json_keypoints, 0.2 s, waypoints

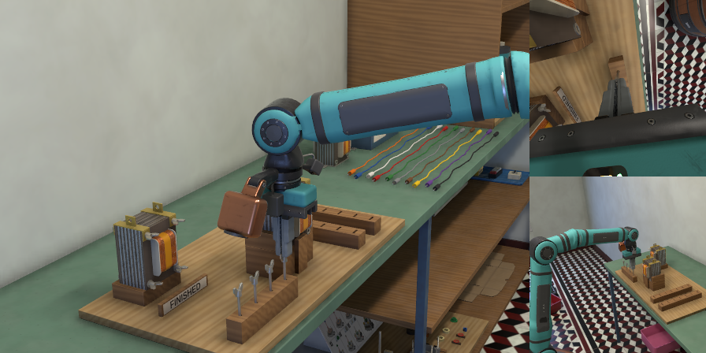R 698 264 119, 0 0 -100, -99 -15 0, 2. Base. Camera -61 1214 653, 61 -73 -31, -77 -64 -3
{"arm": {"points": [698.1, 263.6, 238.6, 709.2, 265.4, 118.6, 687.2, 262.0, 118.6]}, "base": [0.0, 0.0, 0.000]}

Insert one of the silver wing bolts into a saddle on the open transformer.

{"arm": {"points": [695.7, 262.8, 263.8, 707.1, 265.0, 143.9, 687.3, 261.9, 143.7]}, "base": [0.1, -0.1, 0.000]}
